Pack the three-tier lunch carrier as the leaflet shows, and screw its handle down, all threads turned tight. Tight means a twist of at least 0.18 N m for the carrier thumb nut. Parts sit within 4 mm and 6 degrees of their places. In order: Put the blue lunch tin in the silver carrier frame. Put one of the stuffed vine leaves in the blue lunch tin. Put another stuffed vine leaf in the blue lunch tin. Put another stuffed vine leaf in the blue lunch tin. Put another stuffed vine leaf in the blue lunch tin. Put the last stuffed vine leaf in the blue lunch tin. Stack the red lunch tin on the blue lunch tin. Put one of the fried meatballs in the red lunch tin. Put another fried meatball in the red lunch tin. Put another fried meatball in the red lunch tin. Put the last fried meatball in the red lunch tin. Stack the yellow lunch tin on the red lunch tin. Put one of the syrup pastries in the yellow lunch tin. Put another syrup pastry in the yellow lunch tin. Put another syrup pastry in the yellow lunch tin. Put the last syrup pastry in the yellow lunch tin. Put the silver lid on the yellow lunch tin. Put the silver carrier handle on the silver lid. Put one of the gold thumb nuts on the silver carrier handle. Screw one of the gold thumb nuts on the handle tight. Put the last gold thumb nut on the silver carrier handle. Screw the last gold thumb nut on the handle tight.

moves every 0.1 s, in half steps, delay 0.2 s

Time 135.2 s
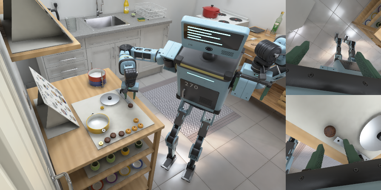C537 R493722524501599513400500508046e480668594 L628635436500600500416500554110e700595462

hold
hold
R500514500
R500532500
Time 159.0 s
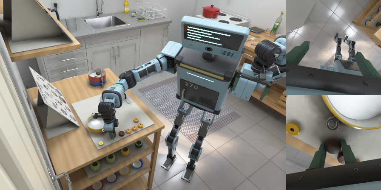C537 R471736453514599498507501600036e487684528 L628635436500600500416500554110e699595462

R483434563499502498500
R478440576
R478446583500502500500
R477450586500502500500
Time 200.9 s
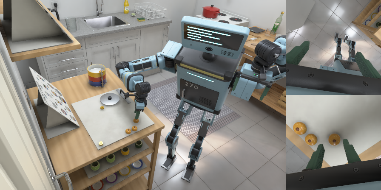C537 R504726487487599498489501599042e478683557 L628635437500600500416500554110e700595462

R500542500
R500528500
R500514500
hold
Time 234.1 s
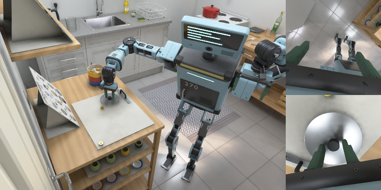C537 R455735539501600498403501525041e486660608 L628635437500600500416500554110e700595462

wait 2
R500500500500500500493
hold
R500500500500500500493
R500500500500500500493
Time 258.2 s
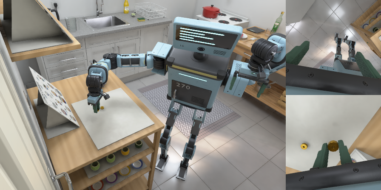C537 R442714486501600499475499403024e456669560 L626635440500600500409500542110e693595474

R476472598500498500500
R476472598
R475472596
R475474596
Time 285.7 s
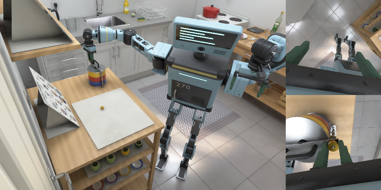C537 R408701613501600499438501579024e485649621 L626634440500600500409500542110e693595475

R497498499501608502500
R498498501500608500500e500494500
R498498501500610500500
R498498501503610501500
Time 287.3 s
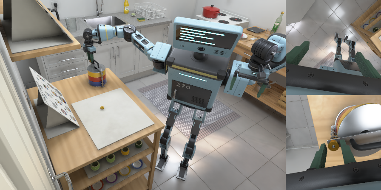C537 R408701613500600500569500428031e485641619 L626635440500600500409500542110e693595474

R500500500500390500500
R500500500500390500500
R500500500500390500500e502512504
R500500500500390500500
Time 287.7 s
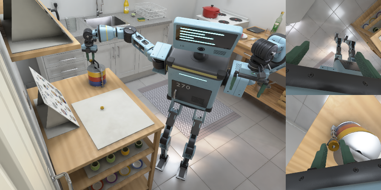C537 R408701613500600499600500500031e485644620 L626635440500600500409500542110e693595474

R500500500500392500500
R500500500500406500492e499510503
R500500500500478500500
R500500500500556500492
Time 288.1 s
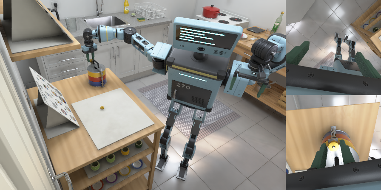C537 R408701613500600499567500574031e485646620 L626635440500600500409500542110e693595474

R500500500500592500500
R499500498500598500500e502496499
R499500498500598500500
R499500498500600500492
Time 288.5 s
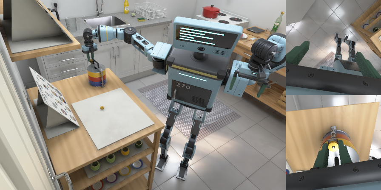C537 R408701614500600499581500558023e485645620 L626635440500600500409500542110e693595474

R499500498500600500500
R499500498500592500500e501494497
R499500498500558500500
R498500501500522500500
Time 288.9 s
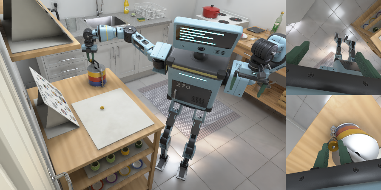C537 R408701614500600499599500488023e485643620 L626635440500600500409500542110e693595474

hold
hold
R498500501500532500500
R498500501500556500500
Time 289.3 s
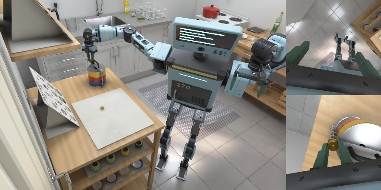C537 R408701613500600499593500464024e485643619 L626635440500600500409500542110e693595475

R498500501501540502500
hold
R498500501500504500500
hold
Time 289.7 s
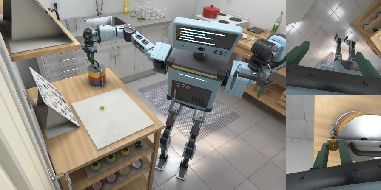C537 R408701613500600499581500441025e485642619 L626635440500600500409500542110e693595474

hold
R498500501500500500510
R498500501500500500505
R500500500
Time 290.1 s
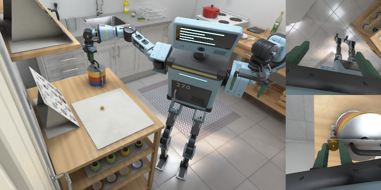C537 R408701613500600499580500440024e485642619 L626635440500600500409500542110e693595474

hold
R500496500
R500480500
R500460496500496500505e499494498
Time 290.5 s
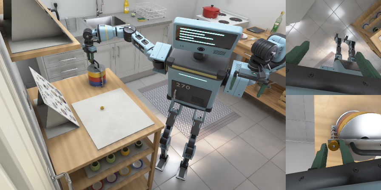C537 R408701613500600499580500440029e485642619 L626635440500600500409500542110e693595474

R505440479500478500500e504486498
R513432460500458500500e506478499
R523450434500444500500e511482503
R529476416500436500500e510492506
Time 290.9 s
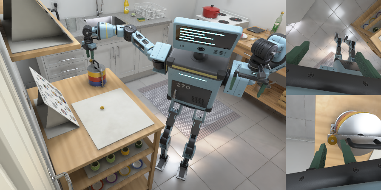C537 R408692611500600499584500446034e486640619 L626634440500600500409500542110e693595474

R530496410500432500500e506500504
R529506413500432500500e501504502
R529512416500432500500e496510500
R528514418499432498500
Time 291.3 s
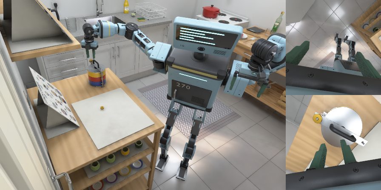C537 R414685595500600500600500490034e488637620 L626635440500600500409500542110e693595474

R527518421499432498500
R525520422499432498500
R524520425500432500500e481518489
R525522426498432501500e477522487
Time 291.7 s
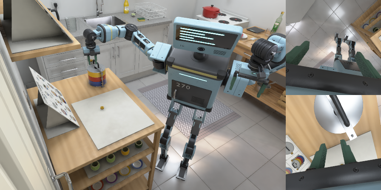C537 R421689576500600500591500542034e486639619 L626635440500600500409500542110e693595474

R525524426497432499500
R525526426500432500500
R525526426500432500500
R526528428499432498500
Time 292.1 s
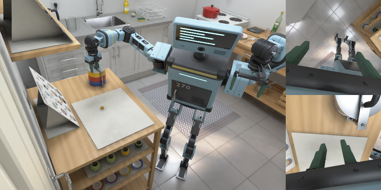C537 R427693560500600499557501582034e481643616 L626635440500600500409500542110e693595474

R526532428500432500500e469526471
R525534426498432501500
R527536425500432500500
R528538427500432500500
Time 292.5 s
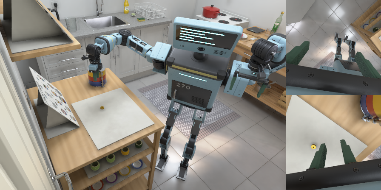C537 R433700544500600499508501600034e474647609 L626635440500600500409500542110e693595474

R525544426499432498500
R525550426499434498500
R525560431498434501500
R524566438498438501500
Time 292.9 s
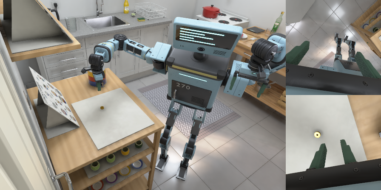C537 R439708527501600499457501590034e467653600 L626635440500600500409500542110e693595474

R517560458500452500500
R507546478500466500500
R503524492498482501500
hold
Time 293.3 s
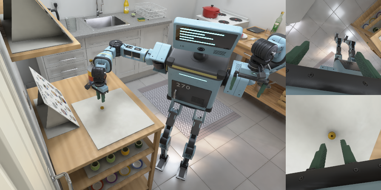C537 R444722515501600499422501562034e462660590 L626635440500600500409500542110e693595474

hold
hold
R499510503500506500500
R499518503500510500500
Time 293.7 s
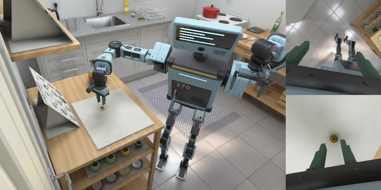C537 R444725513501600499417501555034e461660589 L626635440500600500409500542110e693595474

R501522502500516500500
R501526502500522500500
R501536502500516500500
R501542502500508500500
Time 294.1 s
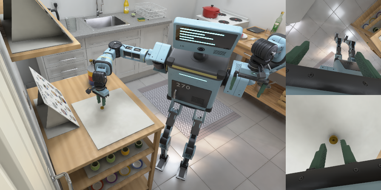C537 R444728514501600499421502561034e461661589 L626635440500600500409500542110e693595474

R501536502
R500526500
R500514500
hold
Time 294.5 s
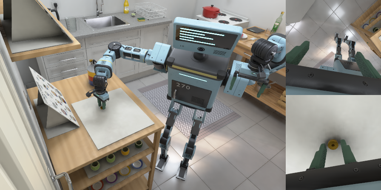C537 R444736514501600499426501568034e461662588 L626635440500600500409500542110e693595474

hold
hold
R500500500500500500466
hold
hold
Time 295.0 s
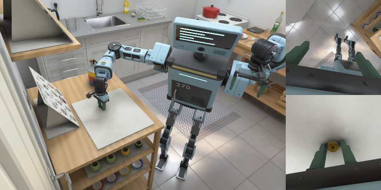C537 R444738514501600499426501568034e461662588 L626635440500600500409500542110e693595474

hold
R500490500500498500500
R499474503500494500500
R497454515500478500500
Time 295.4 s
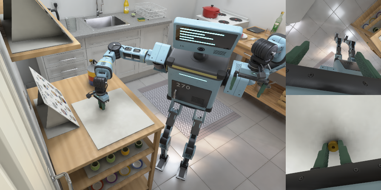C537 R444738514501600499426501568023e461662588 L626635440500600500409500542110e693595474

R495436534500452500500
R493430553500436500500e524462546
R494436559500430500500e529466552
R494442562502426499500
